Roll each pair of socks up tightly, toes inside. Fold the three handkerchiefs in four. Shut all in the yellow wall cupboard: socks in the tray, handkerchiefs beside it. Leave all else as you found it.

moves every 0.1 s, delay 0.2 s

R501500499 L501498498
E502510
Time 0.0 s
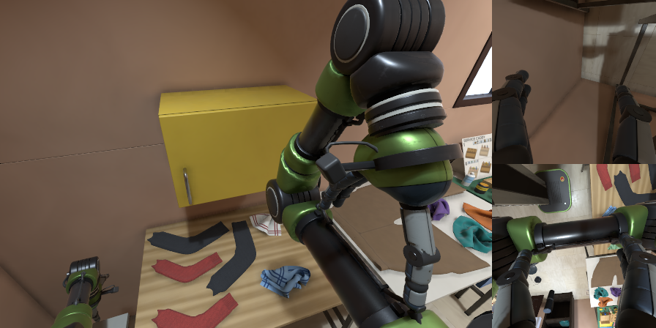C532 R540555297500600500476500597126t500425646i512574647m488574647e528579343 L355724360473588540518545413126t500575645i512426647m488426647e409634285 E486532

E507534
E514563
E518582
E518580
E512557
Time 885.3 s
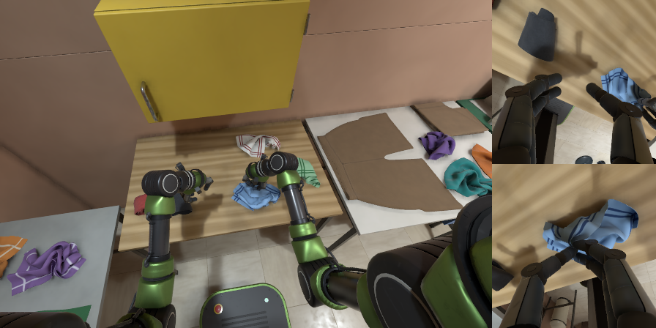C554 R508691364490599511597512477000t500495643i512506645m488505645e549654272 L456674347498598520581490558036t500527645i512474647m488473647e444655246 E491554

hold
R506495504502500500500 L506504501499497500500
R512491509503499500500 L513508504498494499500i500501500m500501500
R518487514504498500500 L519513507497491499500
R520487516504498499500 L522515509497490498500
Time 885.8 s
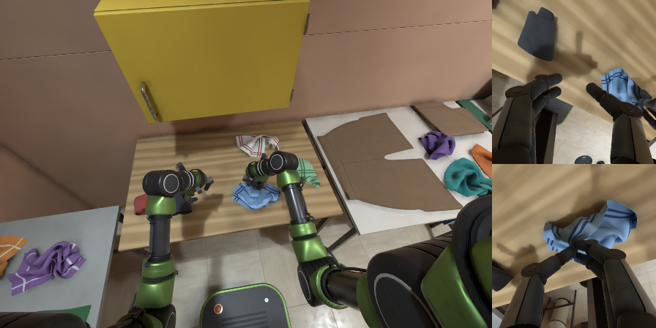C554 R508690365491599511597512478000t500495643i512506645m488505645e549654272 L457674347498598520580490559036t500527645i512474647m488473647e444655246 E491554

R523489518504498499500 L524516510497489498500t500496499i500503499m500503499
R524493518504498499500 L525517510497489498500t500500501i500501500m500501500
R526496518503498499500 L526518510497488498500t500497499i500503499m500503499
R527499517503498499500 L526518509497488498500t500501500i500500501m500499500
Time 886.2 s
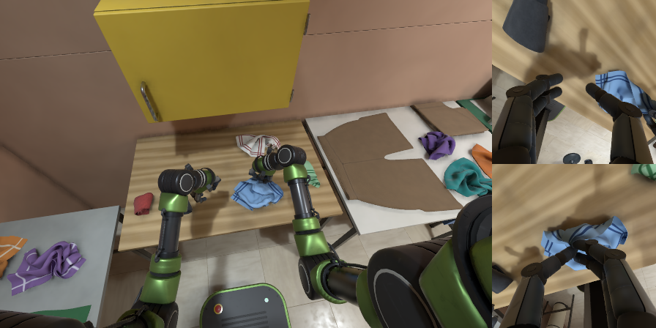C554 R515687371491598516597512480000t500495643i512506645m488505645e550653275 L464679350498599515573491568033t500526645i512476646m488475646e445655248 E491554

R528501517503498498500 L526518510496488498500i500499500m500500501
R528504516503498498500 L526518510496488498500t500501501m500499501
R528505516 L525518509496488498500i500499500
R526508514502498499500 L524517509497488498500t500501500m500501499
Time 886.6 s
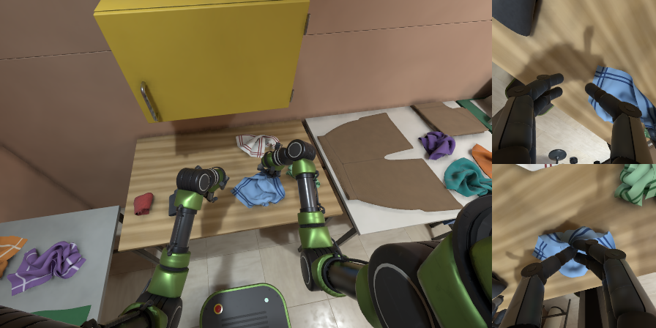C554 R524687377492598519598511483000t500495643i512506645m488505645e551653279 L473686354498599511563493578033t500526645i512476647m488475647e446655252 E491554

R525509513502498499500 L522515508497489498500t500499500m500501500
R522510511502498499500 L519513507498491499500
R515507507 L513509505499494499500i500501500
R508504503
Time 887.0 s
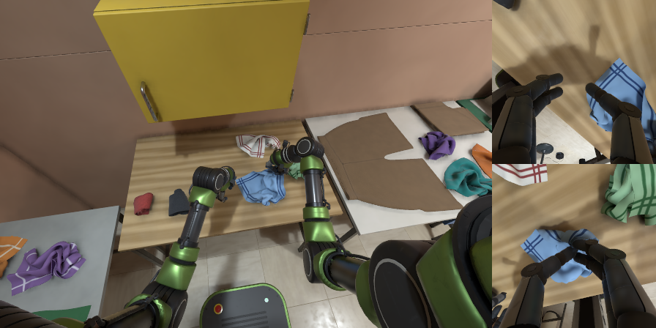C554 R533689382492598521598511486000t500495643i512506645m488505645e553652282 L480691357499600506551495586033t500526645i512475647m488476647e448654256 E491554

hold
R500499499 L500499499
hold
hold
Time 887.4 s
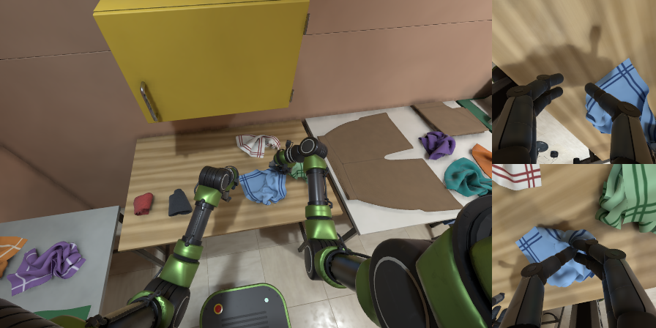C554 R535691383493597521598511486000t500495643i512506645m488505645e554651284 L483693358499600505548496588032t500525645i512476647m488476647e449653258 E491554

L503500506
L507502514499500500500
L510503521499501500500
L512505523498501500500
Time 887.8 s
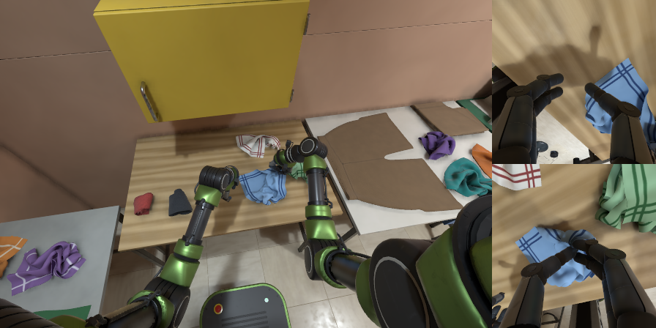C554 R536691384493597521599510486000t500495643i512506645m488505645e554651284 L484693359499600505548496588032t500525645i512476646m488476647e450653258 E491554

L513507525
L513508525499501500500
L512510525499501499500
L512512524499501499500
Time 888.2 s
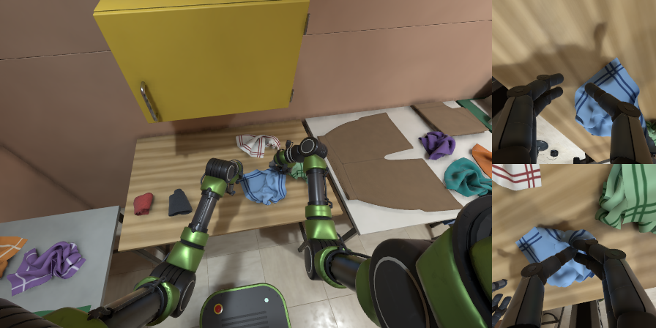C554 R536691384493597521599510486000t500495643i512506645m488505645e554651284 L487696367499600503549498587032t500525645i512476646m488476647e453651266 E491554

L511514524499501499500
L511515523499501500500
L510515522499501500500
L510515520499501500500t500499500m500501500
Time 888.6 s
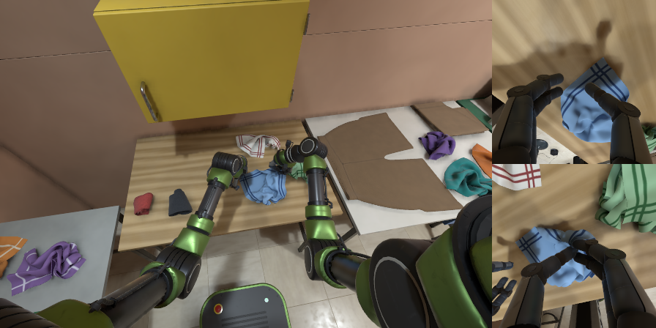C554 R536691383493597521599510486000t500495643i512506645m488505645e554651284 L492700375500600501550499587032t500525645i512476646m488476647e456647276 E491554

L509517518
L508518516
L506519514t500496499i500503499m500504499
L505518511t500499500i500501500m500501500
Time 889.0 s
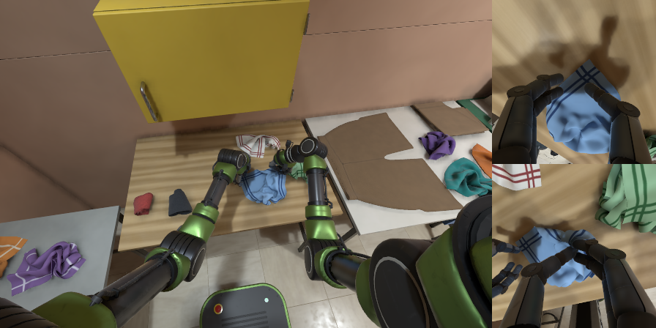C554 R536691383493597521599510486000t500495643i512506645m488505645e554651283 L495706382500600500551501586031t500524645i512476646m488477647e459642284 E491554

L503513507
L501506503m500499500
hold
hold
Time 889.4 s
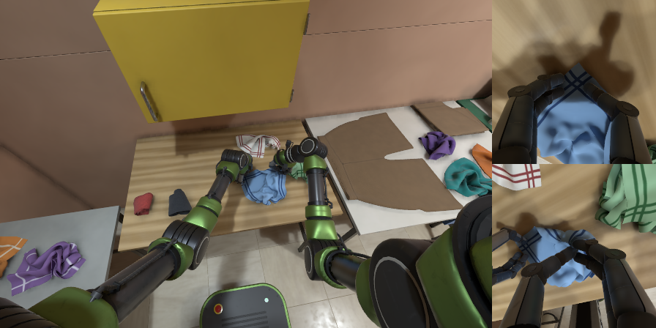C554 R536691383493597521598510486000t500495643i512506645m488505645e554651283 L497711386500600500551500586028t500523645i512477646m488478647e461638290 E491554

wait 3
L499499499
hold
hold
L499500499
L499501499
L499503499
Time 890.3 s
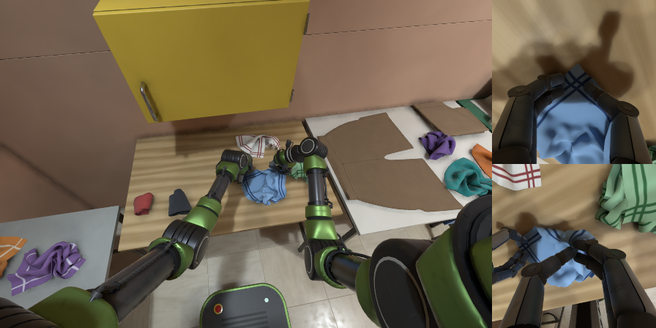C554 R536691383493597521598510486000t500495643i512506645m488505645e554651283 L496712386500600500551500586029t500523645i512477646m488478646e461638290 E491554

L499503499
L499504499t500501500
hold
hold
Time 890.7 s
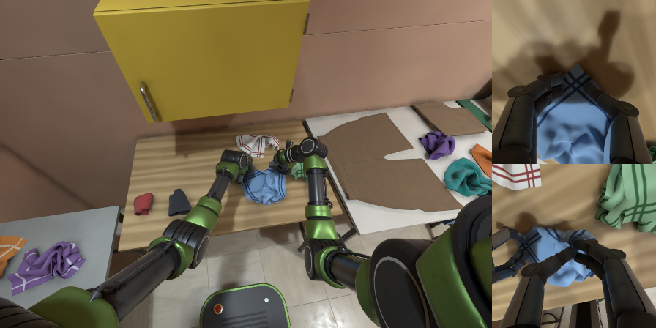C554 R536691383493597521598510486000t500495643i512506645m488505645e554651284 L496712386500600500551500586028t500523645i512477646m488478646e461638291 E491554

L499503498t500502501m500500501
Lt500499500i500502500m500501500
Lt500493498i500507498m500506499
L499503499t500487495i500511496m500510497
L499502499t500486495i500511497m500511497
Lt500489497i500508498m500509498
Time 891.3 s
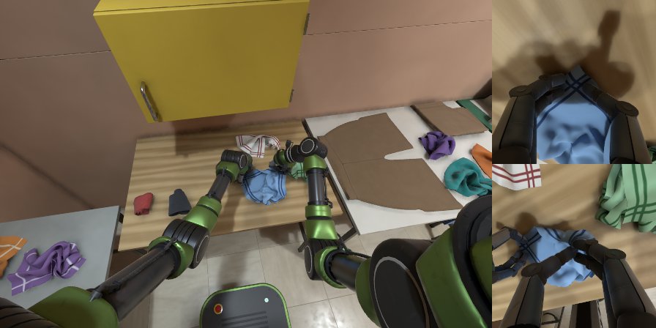C554 R536691384493597521598510486000t500495643i512506645m488505645e554651284 L496712387500600500551500586021t500519644i512481646m488480645e461638291 E491554

L500500499i500506499m500506499
L500501499t500498500i500503500m500503500
L500502499t500502502i500500501m500500501
L500503499t500504503i500498502m500498502
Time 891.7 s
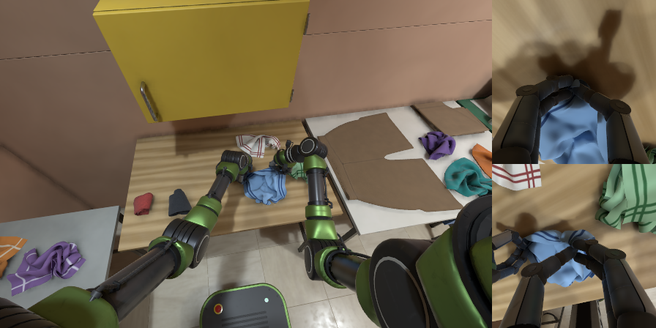C554 R536691383493597521598510486000t500495643i512506645m488505645e554651283 L496713386500600500551500586000t500506640i512491643m488490643e461638291 E491554

L500504499t500505503i500497502m500497503
Lt500505503i500497502m500496503
L499504498i500497502
L499504498t500505502
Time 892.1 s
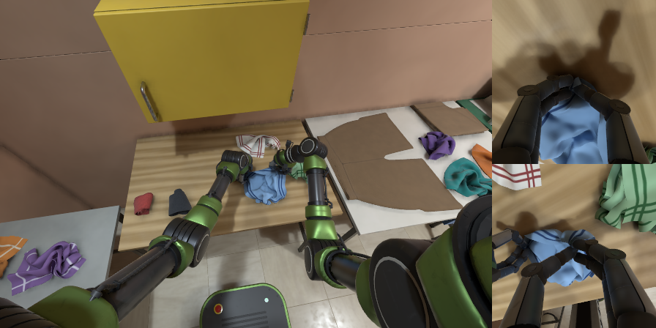C554 R535695377493597522598510486000t500495643i512506645m488505645e552655277 L496717381500600500551500586002t500509642i512490644m488490644e460641285 E491554

L499503498t500506502i500496501m500496502
Lt500506503i500496502m500496503
Lt500506503i500495502
L499503498t500503502i500498501m500497502
Lt500495498i500505498m500503499
Lt500489495i500510496m500508497
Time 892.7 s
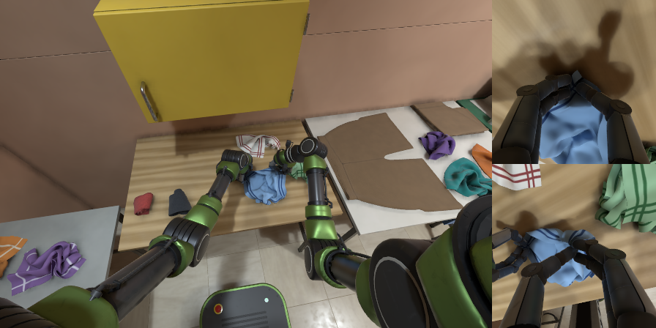C554 R535695377493597522598510486000t500495643i512506645m488505645e552655277 L496716381500600500551500586007t500512644i512487646m488488645e460641285 E491554

L499503498t500488495i500511496m500509497
hold
Lt500494498i500506498m500504499
L500502498t500494498i500507498m500504499
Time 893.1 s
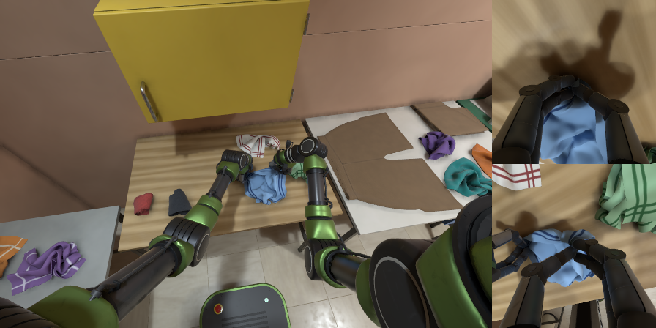C554 R536691384493597521598510486000t500495643i512506645m488505645e554651284 L497713387500600500551500586000t500505641i512493644m488494643e461637292 E491554

hold
Lt500493497i500508498
hold
L499503498m500504499
L500503499
hold
Li500508497m500504498
hold
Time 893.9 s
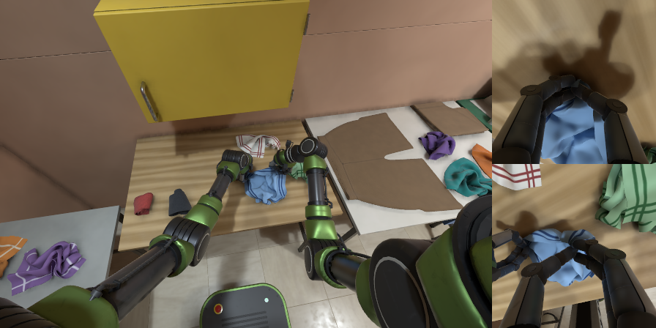C554 R535695377493597522598510486000t500495643i512506645m488505645e552655277 L496717381500600500551500586000t500505642i512493644m488496643e460641286 E491554

hold
L499502498t500493497
hold
hold
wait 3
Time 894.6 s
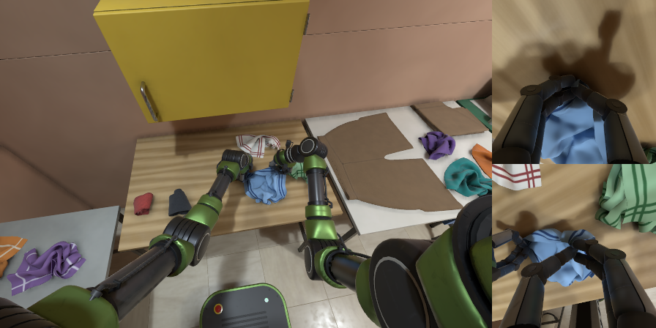C554 R536691384493597521598510486000t500495643i512506645m488505645e554651284 L497713388500600500551500586000t500504642i512493644m488496643e461637292 E491554

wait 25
R499498499 L498495497501501500500
R499497499 L497488496502501500500
R499495499501501500500 L496480496503502500500
R499493498 L496475496504502500500t500493497i500509497
R498492497 L495473494504502501500
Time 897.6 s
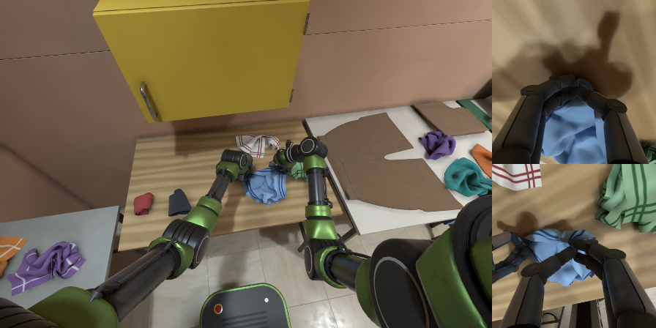C554 R535690383493597521598510486000t500495643i512506645m488505645e554651283 L496711387500600501551499586000t500504642i512493644m488496643e461638290 E491554

R498492497501501499500 L495472493504502501500t500493497m500505499
R497491497501502499500 L494471492504503501500m500505498
R497490497 L493470492505503500500t500492496i500509496
R496488496501502500500 L491470490506503501500m500505498
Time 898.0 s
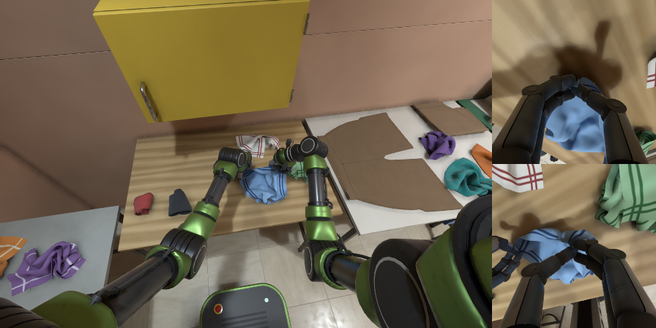C554 R535688383493597523598510485000t500495643i512506645m488505645e554651283 L495702385499600506554495584000t500504642i512494645m488496644e459641285 E491554

R495486495503503500500 L490469489506503501500
R494484493504503501500 L489469487507503501500
R492482491505504501500 L489469485507502501500
R491479489504504501500 L488469483507502501500
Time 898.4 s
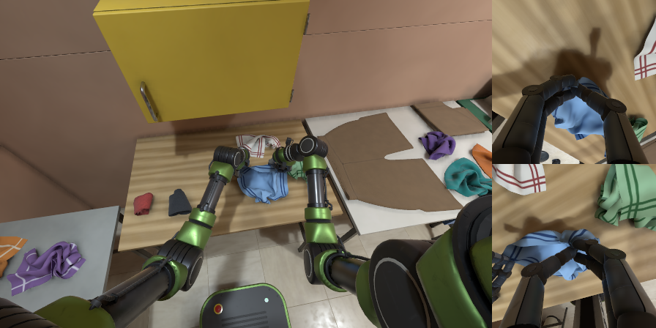C554 R534684382494597525598510482000t500495643i512506645m488505645e553652281 L492692383498599513557490582000t500504642i512494645m488497644e457645279 E491554

R489478487504504500500 L487469481507502502500
R487476485505503500500 L485469480507503502500
R486476484505503500500 L484470479508503502500
R486474483505503501500 L484470479508503502500
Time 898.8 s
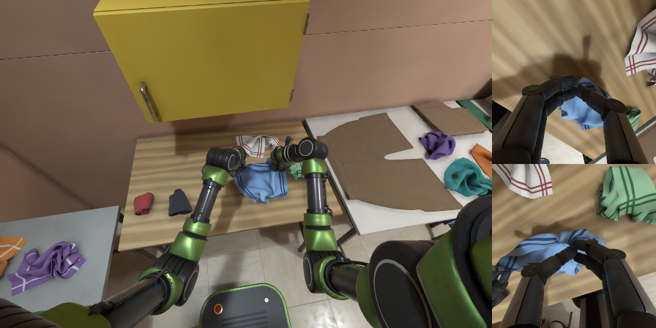C554 R531678379495595530597512479000t500495643i512506645m488505645e552653277 L489682378498598521559484579000t500504642i512494645m488497644e454649272 E491554

R486474484505504501500 L484470478508503501500
R486474485505504501500 L485469479508503502500
R486474485506504501500 L485470480508503502500
R487474486506503502500 L485470482508503502500
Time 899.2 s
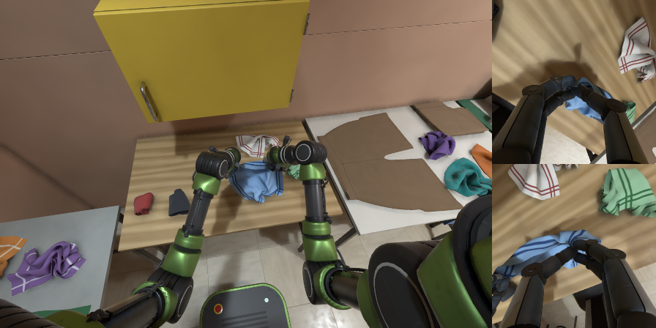C554 R527669374495593535596514476000t500495643i512506645m488505645e552654272 L484672371497595530562478575000t500504642i512494645m488497644e451652264 E491554

R487474486507503502500 L485470482508503502500
R487474487507503503500 L485471482508503503500
R487474487507503503500 L485471483508503503500
R487474487507503503500 L486473483508503503500
